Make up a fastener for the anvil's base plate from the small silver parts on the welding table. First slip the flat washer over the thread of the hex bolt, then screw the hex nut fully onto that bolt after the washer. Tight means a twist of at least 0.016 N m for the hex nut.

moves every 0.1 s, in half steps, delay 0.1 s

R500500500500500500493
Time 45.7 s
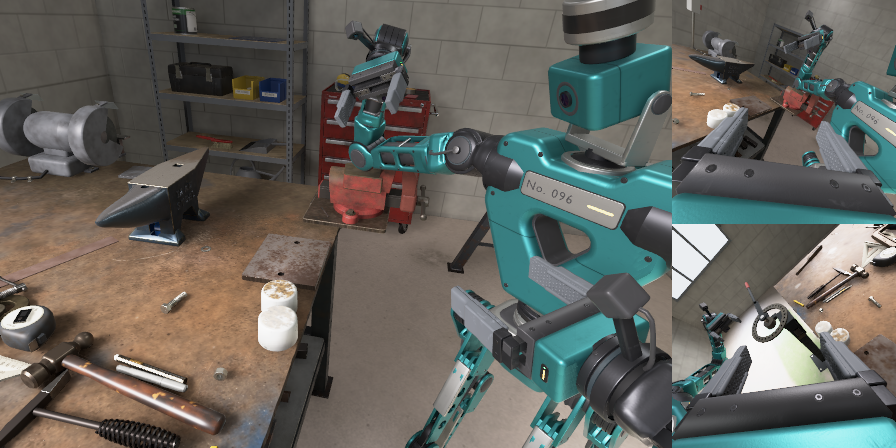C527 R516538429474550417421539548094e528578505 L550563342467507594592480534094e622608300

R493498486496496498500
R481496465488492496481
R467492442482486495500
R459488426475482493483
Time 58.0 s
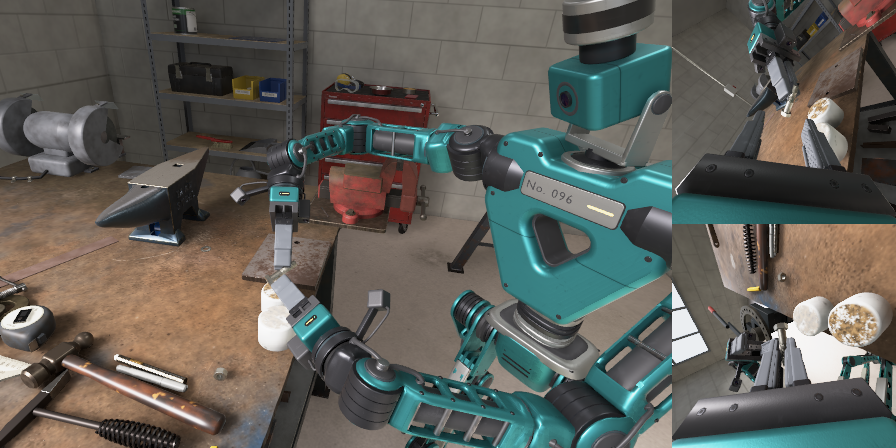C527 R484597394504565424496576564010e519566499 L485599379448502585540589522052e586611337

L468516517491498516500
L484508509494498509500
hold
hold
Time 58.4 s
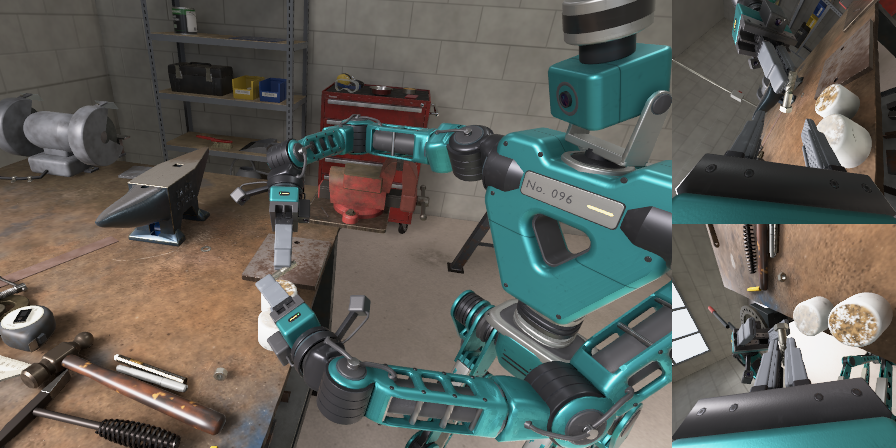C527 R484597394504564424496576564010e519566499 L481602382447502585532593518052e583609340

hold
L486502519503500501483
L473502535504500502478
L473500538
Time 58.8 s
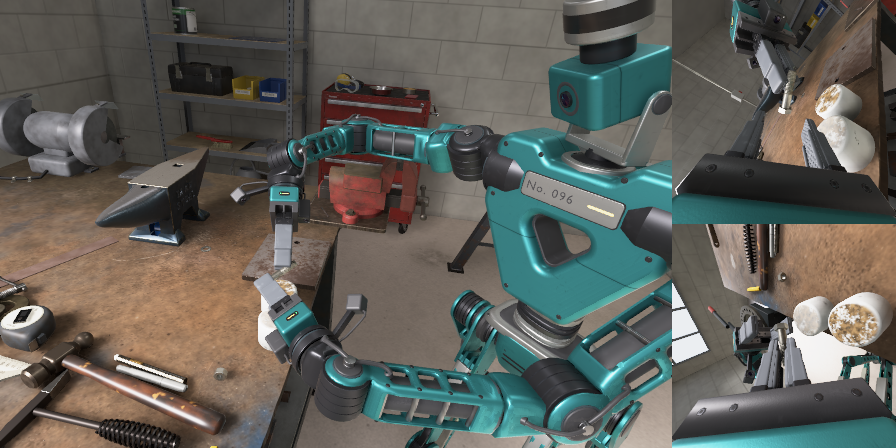C527 R484597394504565424496576564010e519566499 L478602386447500585532593520046e581607343

L481500528e482482510
L491500516e491490501
Le499496498
L500500500
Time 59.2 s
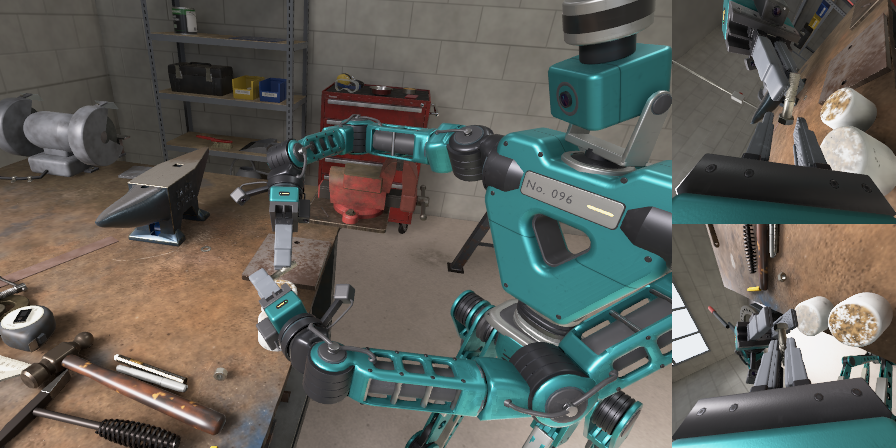C527 R484597394504564424496576564010e519566499 L476602390447500585531593520030e578604344

hold
L500500500500500500470
hold
hold
hold
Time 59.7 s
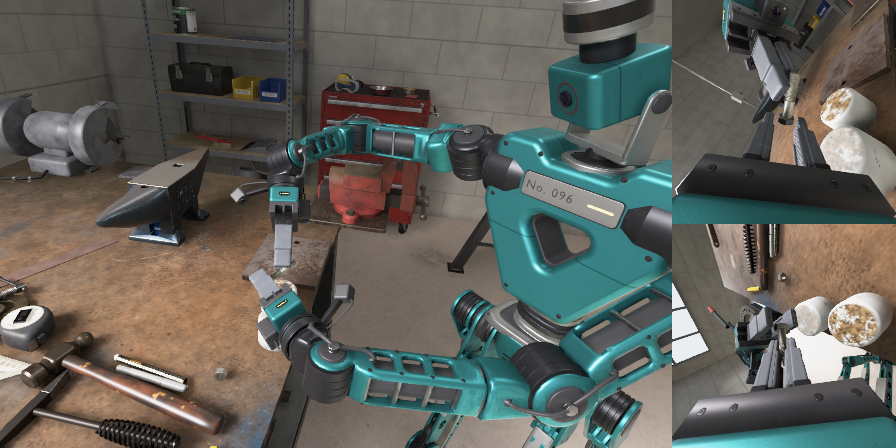C527 R484597394504565424496576564010e519566499 L476602390447500585531593520020e578604344

hold
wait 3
R500500500500500500520
hold
hold
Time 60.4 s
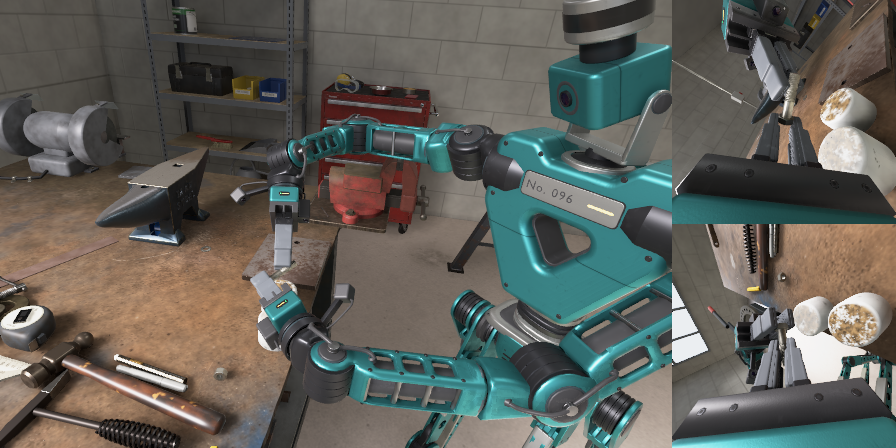C527 R484597394504565424496576565013e519566499 L476602390447500585531593520017e578604344

hold
hold
hold
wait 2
R494484516500500500504
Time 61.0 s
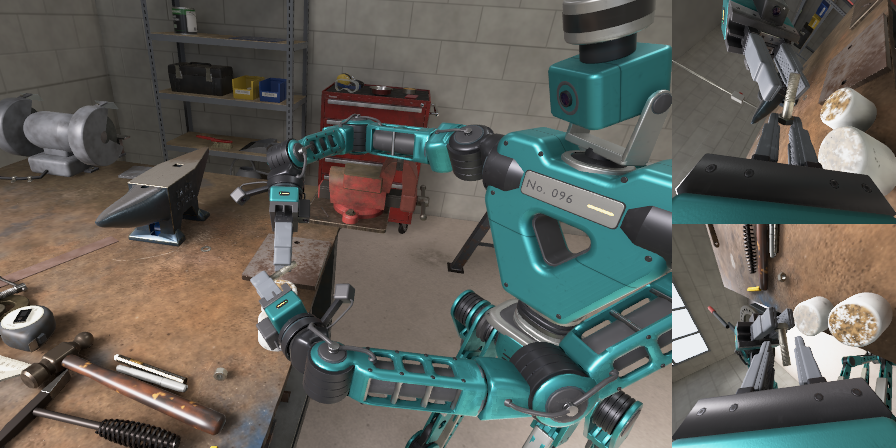C527 R484597394504565424496576564030e519566499 L476602390447500585531593520017e578604344

R486474536500502500508
R471484549508506504500
R458502556517510510500 L500498500502500499500
R452514553522514514500 L507488503507498495500
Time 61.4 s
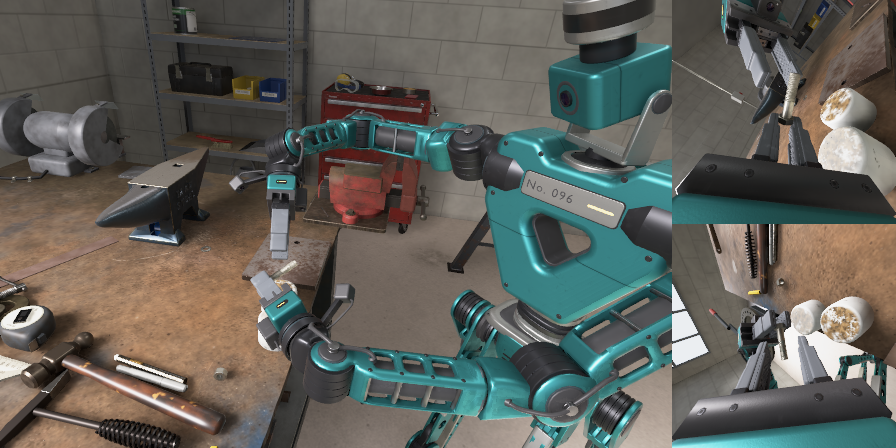C527 R479594402500568426496573568038e522563503 L476602390447500585531593520017e578604344

R450522551523516516504 L513476508514494488500
R453526547522516514500 L520464511519490482500
R453526547522516514500 L522458511522490480500
R452524550525516515500 L524456513526490477500
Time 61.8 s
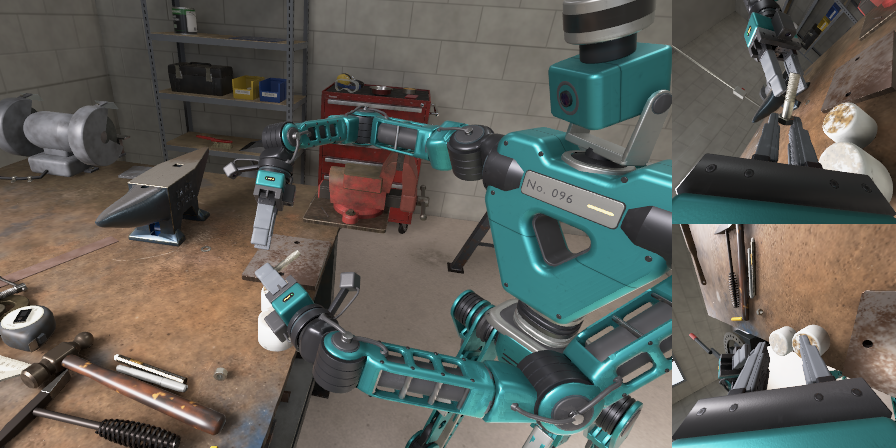C527 R469599414485578440498561579042e523562504 L479596391442497581539586531017e584610343

R452524550525516515503 L524460513526490477500
R453522547523516516500 L521470510526488477500
R454522546523516516500 L517484507526488477500
R455522548523516516500 L513498505527490476500
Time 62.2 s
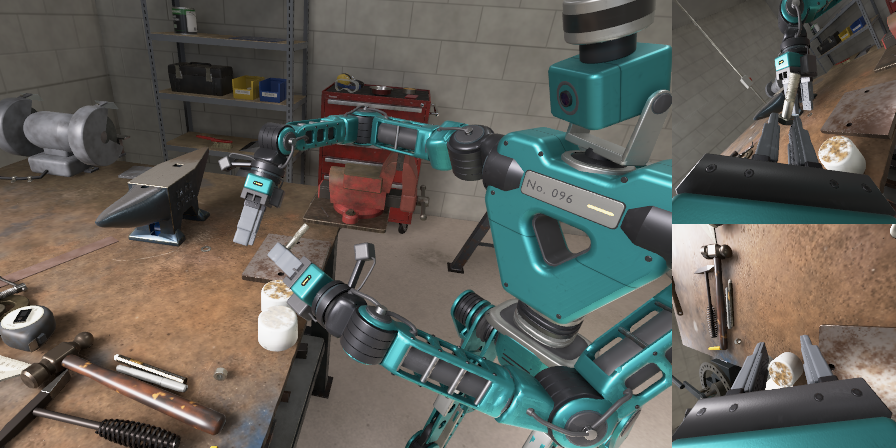C527 R459604425469585457502545589045e523562504 L484588394434493575550571550017e590615342

R454522549525516515504 L508508504527490476500
R454522549524516513500 L507516503526490477500
R454520549522516514500 L507522503526488477500
R455520551523516516500 L506524501526488477500
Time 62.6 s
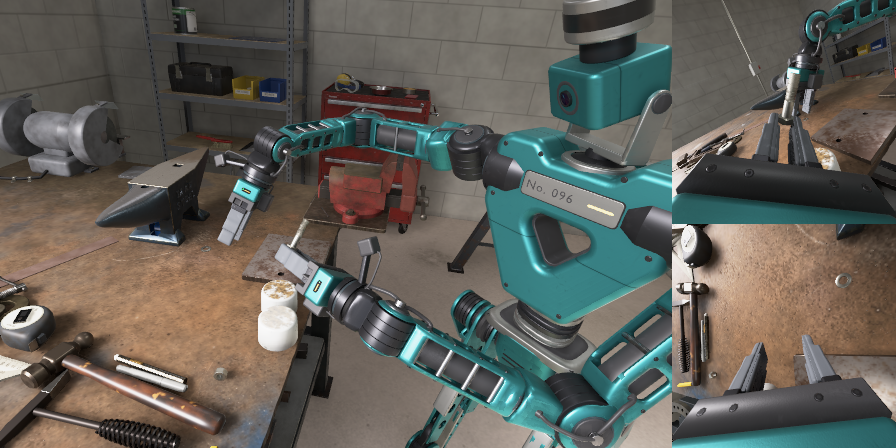C527 R449609436457587477509529595049e522563502 L486591394427491568556550566017e595620345

R455520551523516516504 L506524501526490477500
R455520551523516516500 L504524502524490478500
R457518547522514514500 L504520502522490480500e517514510
R474510530513508508500 L504512502514492485500e507504485
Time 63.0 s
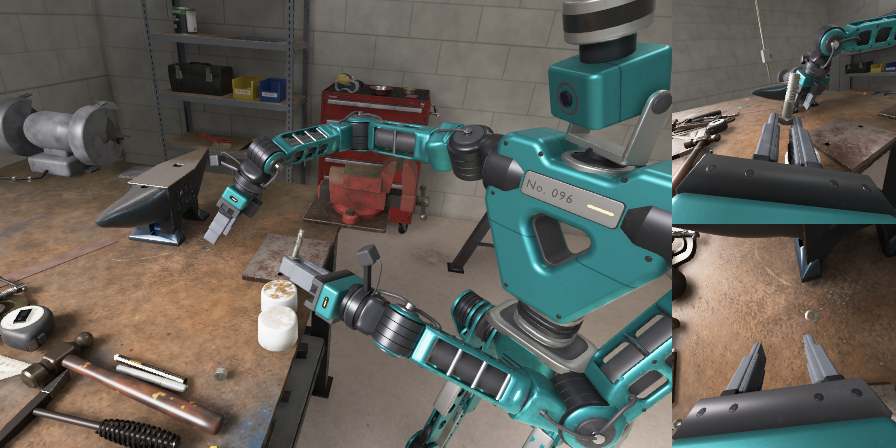C527 R439613447445584498518514597053e520566500 L487596395420493560556526578017e599623349

Le500496468
R498500504504502502500 L500502500503500498500e496492469
R480510521512508506503 L503510501510496490500e506504498
R465516537517512510500 L506518501517492483500e515512521
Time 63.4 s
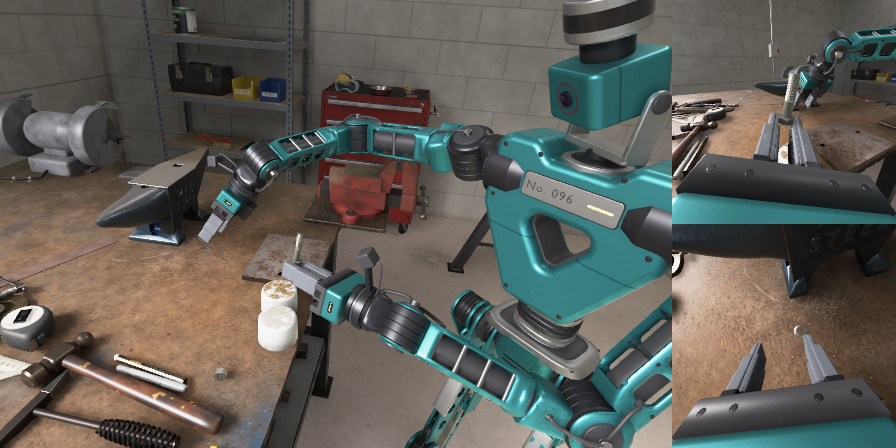C527 R436614450443582505521509597053e519567499 L487597395418494557555518581017e600623345

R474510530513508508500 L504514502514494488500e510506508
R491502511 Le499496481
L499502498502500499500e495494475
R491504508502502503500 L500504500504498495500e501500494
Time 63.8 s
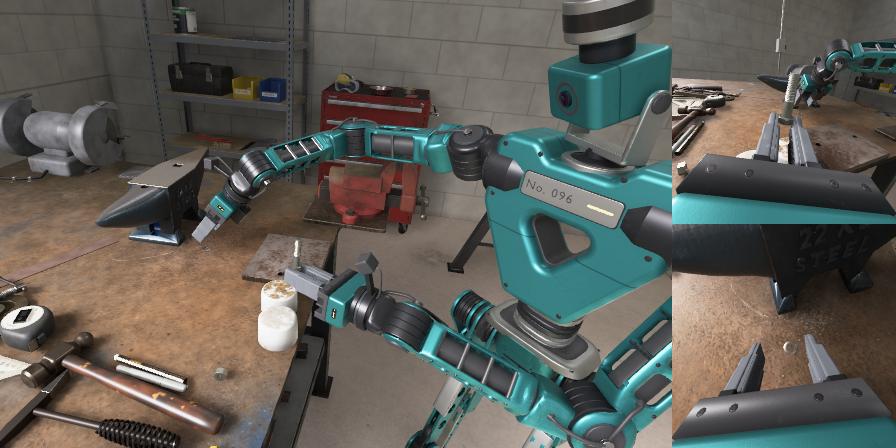C527 R432616455440579514526502597056e518568498 L488600395416496554553508584017e601624343

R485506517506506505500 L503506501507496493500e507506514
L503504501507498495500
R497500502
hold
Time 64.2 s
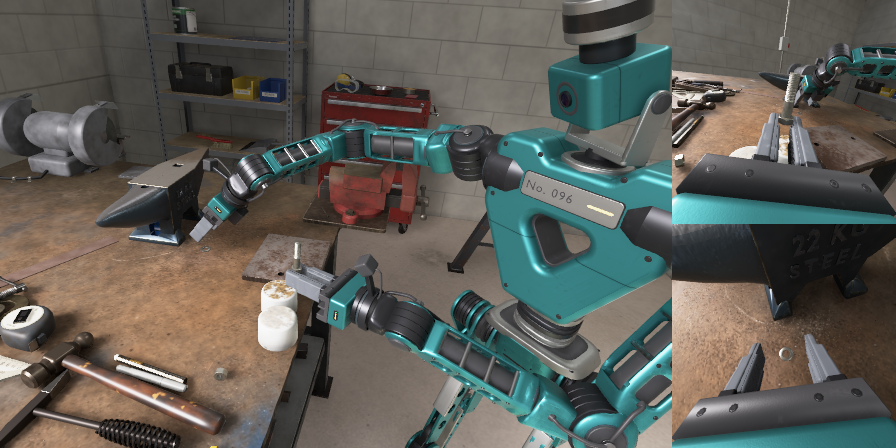C527 R430617458438577518528500596056e518569497 L488601395415497552552503585017e602624345

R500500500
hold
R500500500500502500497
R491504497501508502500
